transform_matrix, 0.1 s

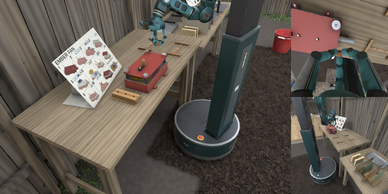R 235 318 987, -4 0 -100, 1 -100 0, 10, tips 0 -13 152, 12 7 152, -12 7 151. Base. Camera -592 1151 1543, 59 -50 -64, -68 -73 -6
matrix: 0.999 0.010 -0.040 0.235 0.010 -1.000 -0.002 0.318 -0.040 0.001 -0.999 0.987; gripper: 0.010; thumb: 0.000 -0.013 0.152; index: 0.012 0.007 0.152; middle: -0.012 0.007 0.151
base: 0.000 0.000 0.000

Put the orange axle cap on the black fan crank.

matrix: 0.996 0.078 -0.037 0.220 0.078 -0.997 0.001 0.370 -0.037 -0.004 -0.999 1.001; gripper: 0.000; thumb: 0.000 -0.002 0.146; index: -0.003 -0.002 0.143; middle: 0.003 -0.002 0.143
